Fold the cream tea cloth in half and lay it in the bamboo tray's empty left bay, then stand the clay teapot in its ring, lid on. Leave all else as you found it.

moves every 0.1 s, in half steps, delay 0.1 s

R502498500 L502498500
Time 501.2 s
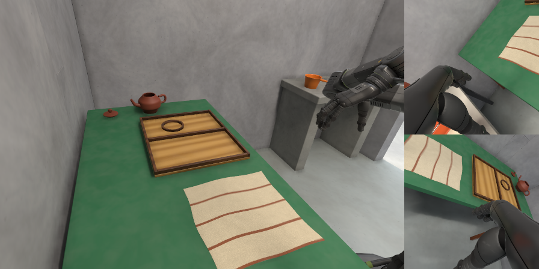C531 R611580402500600500400500503096t515488623i521606624m504606625r487607622l472604602e642569470 L572565284500600500600500497096t515512623i521394624m504394625r487393622l472396602e638557230

B501498501
B504494504
B507487508
B511479513
B515472517
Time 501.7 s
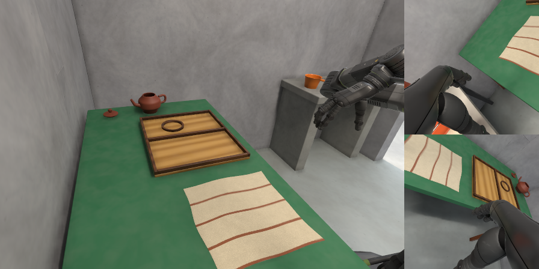C531 R608580404500600500400500501096t515488623i521606624m504606625r487607622l472604602e637569474 L571565285500600500600500499096t515512623i521394624m504394625r487393622l472396602e638557233

B519466521
B523461525
B526456529
B528451531
B531447533
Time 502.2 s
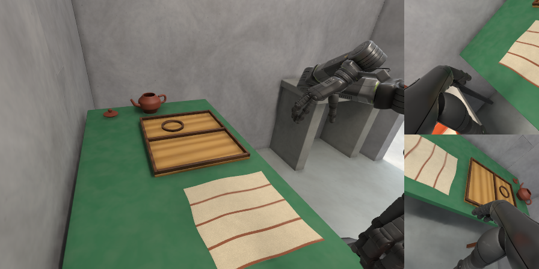C531 R593580414500600500400500492096t515488623i521606624m504606625r487607622l472604602e619569484 L566565293500600500600500508096t515512623i521394624m504394625r487393622l472396602e637557244

B534443536
B535440539
B536438540
B538436541
B539436541
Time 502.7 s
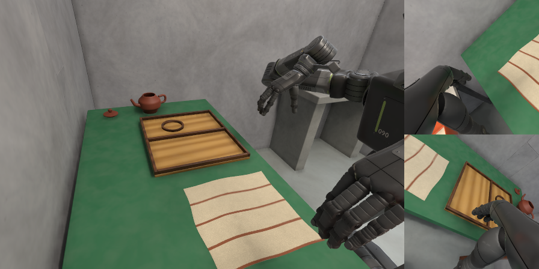C531 R567580429500600500402500479096t515488623i521606624m504606625r487607622l472604602e585569501 L557565305500600500598500521096t515512623i521394624m504394625r487393622l472396602e634557266

B538436541
B538436541
B537437540
B536439539
B534442537
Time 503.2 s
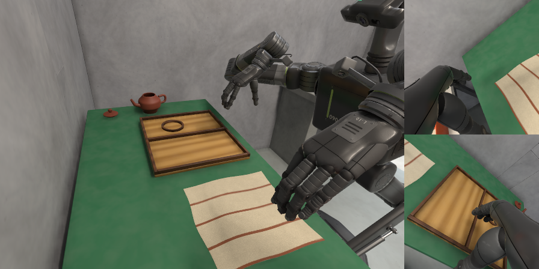C531 R534580441500600500407500464096t515488623i521606624m504606625r487607622l472604602e536569516 L543565317500600500593500536096t515512623i521394624m504394625r487393622l472396602e626557293

B532445535
B530449532
B527454529
B523460525
B520465523
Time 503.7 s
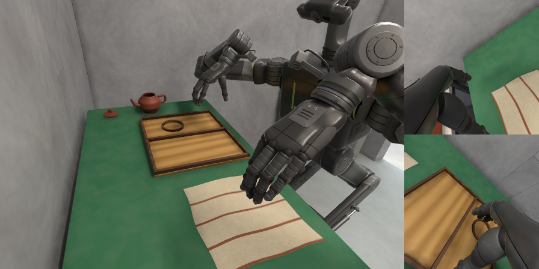C531 R511580447500600500411500454096t515488623i521606624m504606625r487607622l472604602e508569521 L533565324500600500589500546096t515512623i521394624m504394625r487393622l472396602e619557307

B516471519
B512478514
B509484510
B505491506
hold
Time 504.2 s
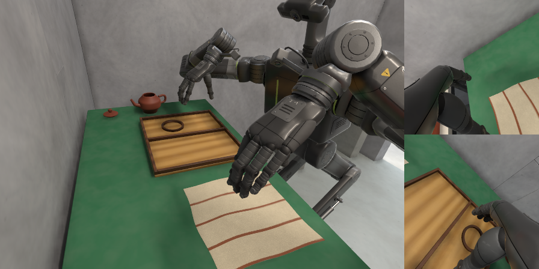C531 R499580448500600500414500449096t515488623i521606624m504606625r487607622l472604602e489569522 L528564327500600500586500551096t515512623i521394624m504394625r487393622l472396602e614557316

hold
hold
hold
hold
hold
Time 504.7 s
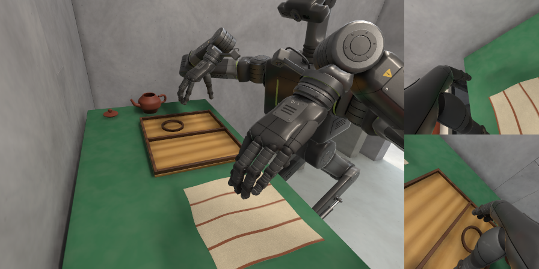C531 R500580448500600500414500449096t515488623i521606624m504606625r487607622l472604602e489569522 L529565327500600500586500551096t515512623i521394624m504394625r487393622l472396602e614557316

hold
hold
R503498490500496500500t500505501i500495501m500495500r500495500l500497502 L506500505500506500500t500495501i500505501m500505500r500505500l500503502
R505500476500490500500t500510501i500490501m500489500r500489500l500492504e495492487 L509502509500512500500t500490501i500510501m500511500r500511500l500508504
R507500453500482500500t500507502i500496501m500496500r500494500l500495503e488482479 L514508516500522500500t500493502i500504501m500504500r500507500l500505503
R509500435500474502500t500519503i500491502m500494500r500493500l500495503e487468472 L520512520500532500500t500480503i500510502m500506500r500507500l500505503
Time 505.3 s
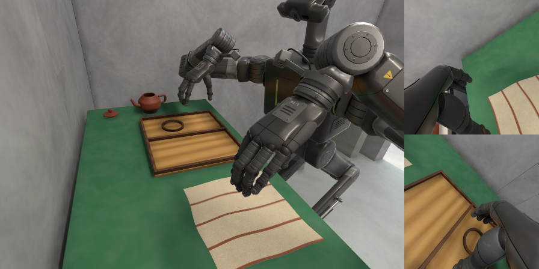C531 R500580445500600500416501446089t515495624i521598626m504599625r488599622l472599605e489569521 L530565328500600500588500547089t515505624i521402626m504401625r488401622l472401605e615557316

R509502420498468500500t500503500i500497500r500498500l501500500e488466464 L523514525500538502500t500497500i500503500r500502500l501500500
R509502417498466500500t500508501i500495501r500497500l501498501e487478456 L523514527500542502500t500492501i500505501r500503500l500503501
R509502417498466500500t501520499i500490500m500494500e488490444 L525514527500542500500t501481499i500510500m500506500
R512504415498466502500t500496499i500501499m500498500l500498501 L525516529502542500500t500504499i500499499m500502500
R510504413498466502500t500504500i500498500m500497500 L525514529502542500500t500496500i500502500m500503500
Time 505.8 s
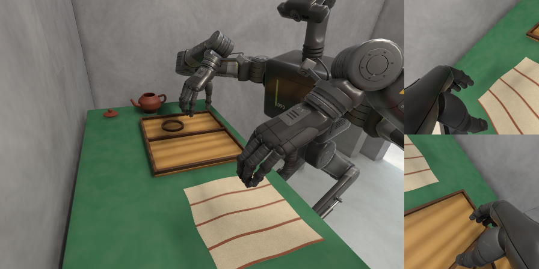C531 R502581424500600500435500424061t516514626i521588627m504593625r488595622l473596606e485563508 L535569334500600500599500513061t516486626i521412627m504407625r488405622l472405607e624561316

R512504415498466500500t499485498i500506499m500501500 L525516527502542500500t499515498i500493499m500498500
R510502415498466500500m500501500 L523514527500542500500i500497499
R509502417498466500500 L523514527500542500500
R509502417498468502500m500501500 L523514529500542502500
R509504417498468500500 L525516529500542500500
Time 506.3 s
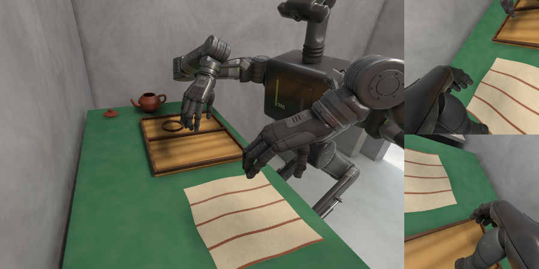C531 R504582403500600500458500409079t514500624i521594626m504594625r488595622l472596607e484566491 L541574340499600500598501478080t515500624i521406625m504405625r488405622l472405607e629564316

R512504415498466500500 L525516529500542500500
R509504417498466500500 L523514529502542500500
R509502417498466502500 L523514529502540500500
R509502417498466502500 L525516529500542500500
R509502417498466500500 L525516531500542500500
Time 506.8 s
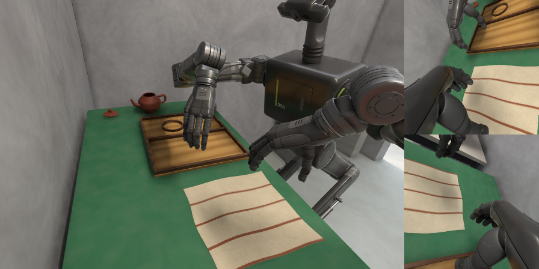C531 R506584384500600500482500402080t514500624i521594626m504594625r488595622l472596607e485567478 L546577346499600501586501449080t515501624i521406625m504405625r488405622l472405607e631566316

R509502417498466500500 L523514529500542500500
R510502415496466500500 L523514531502542500500
R509504417496468500500 L523516529500542500500e498504500
R509506419498468500500 L523518529500540500500
R509512422498470502500 L523524527500538500500
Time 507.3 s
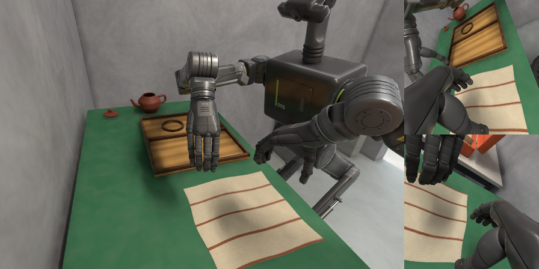C531 R508585361501600499513499401080t514500624i521594626m504594625r488595622l472596607e493567457 L552582353499600501561501421080t515501624i521406625m504405625r488405622l472405607e632568316

R510526429498472502500e538498434 L521538527500534500500
R509540435498476502500e535496443 L519550524500530500500
R506550442498480500500e531490453 L516558522500526500500
R506548448498484500500e531486459 L514558518500522500500
R504540462498488500500e526490467 L512548515500516500500
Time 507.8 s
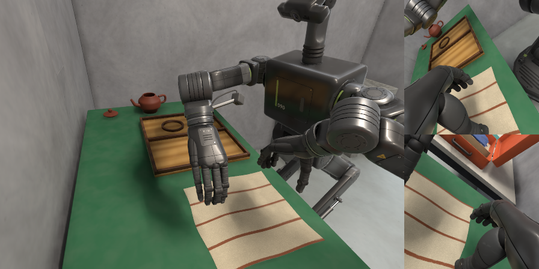C531 R510595346501600499532499405080t514500624i521594626m504594625r488595622l472596607e501565444 L556594358499600501540502408080t515501624i521406625m504405625r488405622l472405607e633571317

R503528474498492502500e521496474 L509532511500510500500
R501512490e512498485 L505514507500506500500
R500502498e507500493
Re502500496
L500498504
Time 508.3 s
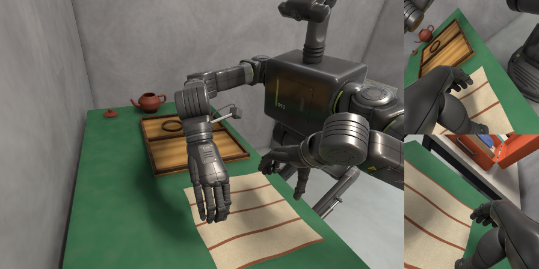C531 R510599342500600498535498406080t514500624i521594626m504594625r488595622l472596607e503564441 L557598359499600502535502406080t515501624i521406625m504405625r488405622l472405607e634572317

hold
R502498502
hold
R504496504 L502496504
R502494504
hold
L500496504
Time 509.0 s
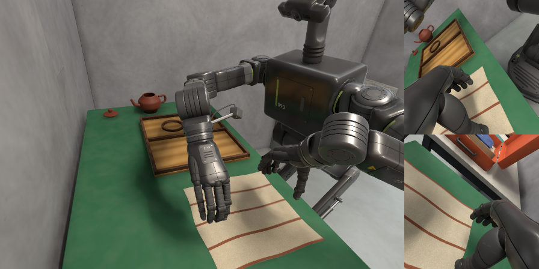C531 R511599342500600498535498406080t514500624i521594626m504594625r488595622l472596607e503564441 L557598359499600502535502406080t515501624i521406625m504405625r488405622l472405607e634573317

hold
hold
R502504502 L502504502
R502514502e500500500 L502514502
R502528504e496500502 L502528502
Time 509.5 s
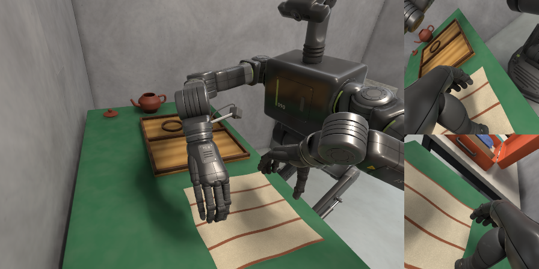C531 R510599342500600498535498406080t514500624i521594626m504594625r488595622l472596607e503564441 L557599359499600502535502406080t515501624i521406625m504405625r488405622l472405607e634573317

R500538504e496500504 L500538502
R500546504e498504502 L500546502
R500546502e502512500 L500546502
R500542502e502518498 L500542502
R500534502 L500534502
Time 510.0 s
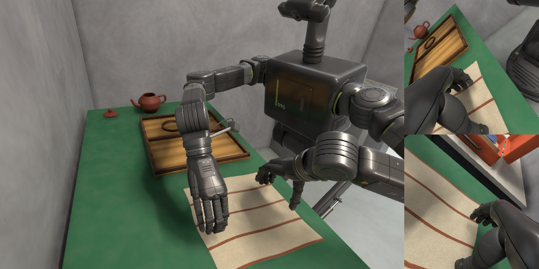C531 R510610342500600498535498406080t514500624i521594626m504594625r488595622l472596607e502566442 L557610359499600502535502406080t515501624i521406625m504405625r488405622l472405607e636575318

R502524502 L500526502
R502518504 L500518502
R502510504 L502510502
R500506504 L502506502
R500502502
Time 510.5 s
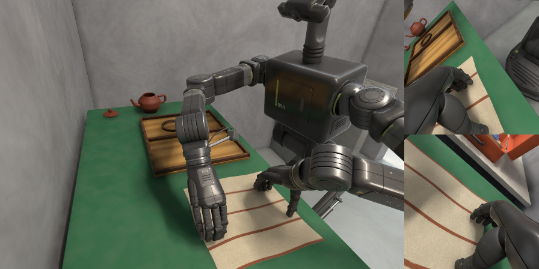C531 R510614342501600498535498406080t514500624i521594626m504594625r488595622l472596607e502569442 L557614359499600502535502407080t515501624i521406625m504405625r488405622l472405607e636577318

hold
hold
Rt500505500i500496500m500495500r500495500l500496502 Lt501495500i500506500m500505500r500505500l501513503
hold
Rt500506500m500495500r500495500 Lt500495500i500506500m500505500r500505500
Rt500506500i500496500m500495500r500495500l500496501 Lt500495500i500506500m500505500r500505500l500505500
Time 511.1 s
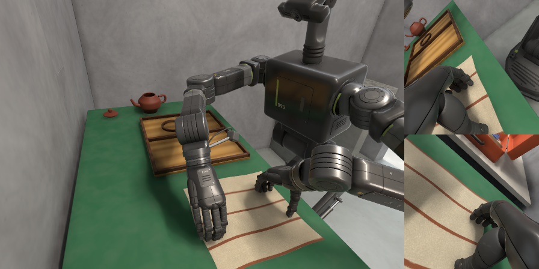C531 R510615342500600498535498406076t515500624i521591626m504591625r488592622l472593608e503569442 L557615359499600502535502407073t515498624i521410625m504409625r488409622l473415609e637577318

Rt500507500m500495500r500495500l500493501 Lt500495500i500506500m500505500r500505500l500504500
Ri500496500m500495500r500495500 Lt500495500i500506500m500505500r500505500
Rt500507501i500496500m500495500r500495500l500495500 Lt500494500i500505500m500505500r500505500l500504500
Rt500507501m500495500r500495500l500495500 Lt500494500i500505500m500505500r500505500l500504500
Ri500496500m500495500r500495500 Li500505500m500505500r500505500l500504500
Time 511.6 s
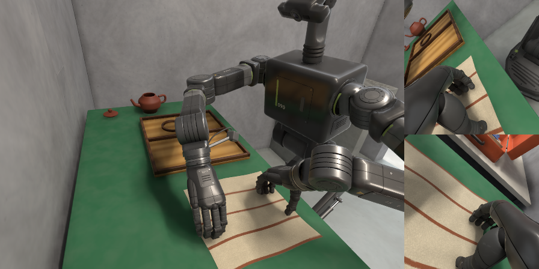C531 R510615342500600498535498406067t515504624i521586626m504586625r488585622l472585609e503569442 L557615359499600501535502407061t515493624i521419625m504416625r488416622l473421609e636577318

Rt500505500i500496500m500495500r500495500l500495500 Lt500494500i500505500m500505500r500505500l500504500
Ri500496500m500495500r500495500l500495500 Lt500495500i500505500m500505500r500505500l500504500
Ri500495500m500495500r500495500l500495500 Lt500495500i500504500m500505500r500505500l500504500
Rt500505500i500495500m500495500r500495500l500495500 Lt500495500i500504500m500505500r500505500l500505500
Rt500506500i500495500m500495500r500495500l500495500 Lt500494500i500504500m500505500r500505500l500505500
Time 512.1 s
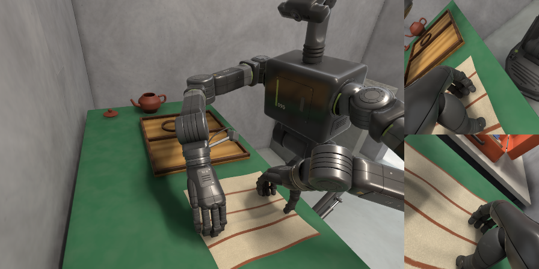C531 R510615342500600498535498406059t515506624i521579626m504579625r488576622l472576609e503569442 L557615359499600501535502407047t515488624i521427625m504424625r488424622l473428609e637577318

Ri500494500m500495500r500495500l500495500 Li500504500m500505500r500505500l500505500
Rt500506500i500494500m500495500r500495500l500495500 Lt501494500i500504500m500505500r500505500l500505500
Rt500506500i500494500m500495500r500495500l500495500 Lt501494500i500504500m500505500r500505500l500505500
Rt501507500i500494500m500494500r500495500l500495500 Lt501494500i500504500m500505500r500505500l500505500
Rt501507500i500493500m500494500r500495500l500495500 Lt500494500i500504500m500505500r500505500l500506500
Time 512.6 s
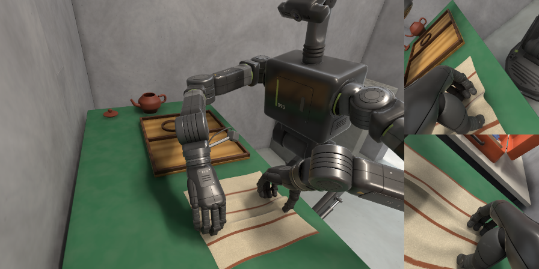C531 R510615342500600498535498406049t514509624i521572626m504573626r488569622l472568609e503569442 L557615359499600501535502407035t515483624i521432625m504432625r488432622l472436609e636577318

Rt501507500i500493499m500494499r500495500l500495500 Lt500493500i500504500m500505500r500505500l500506500
Rt500507500i500493499m500494499r500495500l500495500 Lt500493500i500504500m500505500r500505500l500506500
Rt500507500i500493500m500494500r500495500l500494500 Lt500492500i500504500m500505500r500505500l500506500
Rt500508500i500495500r500495500l501494500 Lt500492500i500504500m500505500r500505500l500506500
Rt500508500i500495500m500496500r500495500l501494500 Lt500491499i500505500m500505500r500505500l500506500
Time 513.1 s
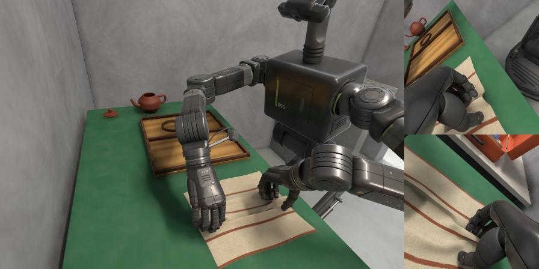C531 R510614342500600498535498406035t515513624i521562626m504565625r488561622l472560609e503569442 L557614359499600501535501406024t515478625i521438625m504439626r488439622l472445610e636577318

Rt500503500i500493500m500495500r500495500l500494500 Lt500490499i500505500m500505500r500505500l500505500
Ri500494500m500495500r500495500l500495500 Lt501497499i500505500m500505500r500505500
Ri500494500m500495500r500495500l500495500 Li500505500m500506500r500505500
Ri500492499m500495500r500494500l500495500 Li500505500m500506500r500505500
Ri500492499m500495500r500494500 Li500506500m500506500r500505500
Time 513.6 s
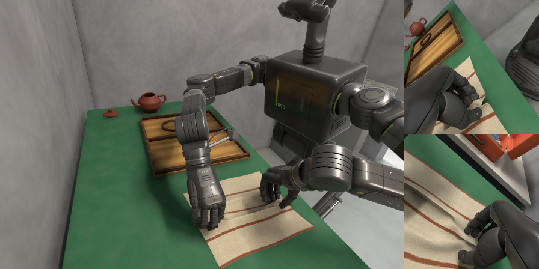C531 R510614342500600498535498406027t515515625i521556626m504558625r488553622l472552610e503569442 L557615359499600502535502406011t515472624i521445626m504447626r488447622l472451610e636577318

Ri500492498m500495500r500494500 Li500506499m500506499r500505500
Rt500502500i500494498m500494500 Li500506498r500504500
Rm500494500 Lt500491498m500503498
Rm500494500 Lt501483496i499506498m500503498
Rt501513499m500498498 Lt502478494i499508497m500504497
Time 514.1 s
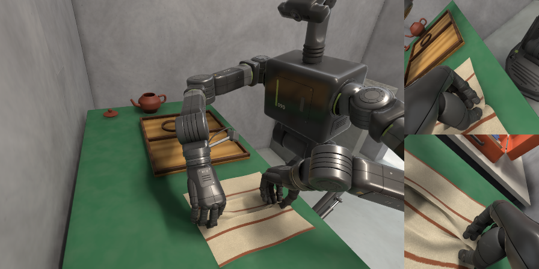C531 R510614342500600498535498406018t515516625i521547624m504552626r488547622l472549609e503569442 L557615359499600502535502406001t515469624i521453624m504453625r488453622l472451610e637577318

Rt501521497i499495498m500496497 Lm500505497
Rt502527494i499491496m500494496 Lt502482494i499510496m501506498
Rt502525494i499490496m500494498
Lt502482494i499511495
Rt501517495m501496499 Li499512495m500504498
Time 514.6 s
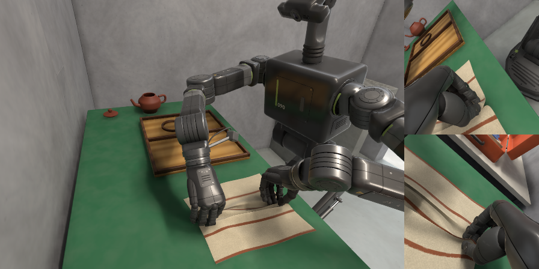C531 R510615342500600498535498406000t516531623i523545624m504546624r488547622l472549609e502569442 L557615359499600502535502406000t515464623i520452625m505455625r488453622l472451610e636577318

Rt501518494m501495498
hold
Rm500495498 Lt502482493
R502496502 L500496502
R502492502 L500490502
R502480502t501519494 L500480502
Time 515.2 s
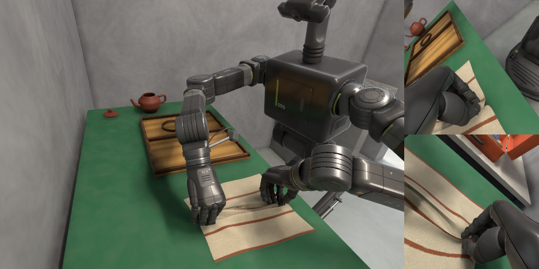C531 R510615342500600498535498406000t516532623i524544624m504545624r488547622l472549609e502569442 L557614359499600502535502406000t515464624i520452625m504455625r488453622l472451610e637577318

R500468502i495493497 L502468504
R500452502e500468496 L502454504
R500438502i496492496e502452496 L502440504
R500424504i499490495e503444494 L500426502
R500414504e507448495 L500416504
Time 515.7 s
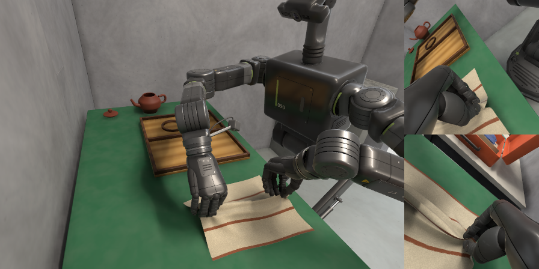C531 R510603342500600498535498406000t514533623i521547624m504546625r488547622l472549609e502560442 L557603359499600501535502406000t515464624i520452625m504455625r488453622l472451610e635574318

R497414510e504454498 L497414510
R492414519e497454506 L490414519
R482422532i496490496e490454519 L483422530
R473432543e483458528 L473432541
R473444543e483470528 L473446543
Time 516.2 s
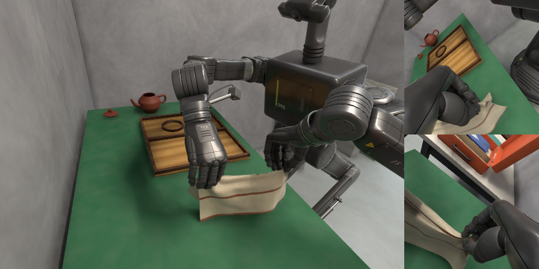C531 R507585346500600498535498406000t515534623i525546624m504546625r488547622l472549609e500549446 L554584364499600502535502407000t515463624i520452625m504455625r488453622l472451610e624570316

R478462538502500500500i495491496 L478462538
R489476523 L487476523
hold
R502494504
L502498504
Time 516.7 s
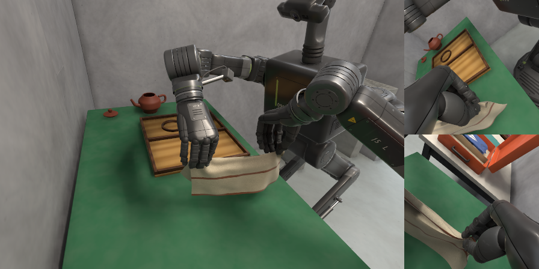C531 R504579351500600499535499406000t515534623i523546624m504546625r488547622l472549609e498547449 L551579368499600501535502406000t515463624i520452625m504455625r488453622l472451610e617569316

hold
hold
hold
R500498504
hold
